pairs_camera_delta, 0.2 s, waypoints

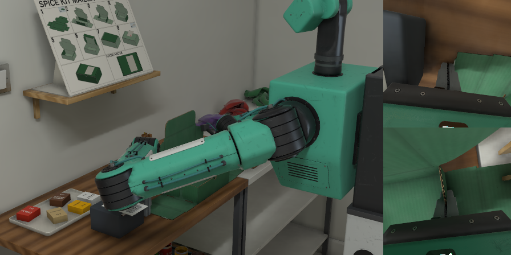R 55 166 2105, -36 79 50, 54 -26 80, 2. L -143 262 1823, -2 95 31, 54 -25 80, 2. Base. Camera 1652, 1 -95 -31

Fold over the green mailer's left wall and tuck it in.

R: position x=-1 y=+9 z=+2 rotation rx=+0.5 ry=-0.2 rz=-0.6 grip=-2 | L: position x=+7 y=+2 z=+13 rotation rx=+1.0 ry=+0.2 rz=-0.4 grip=+6 | base forward=+0 left=+0 turn_left=+0.0
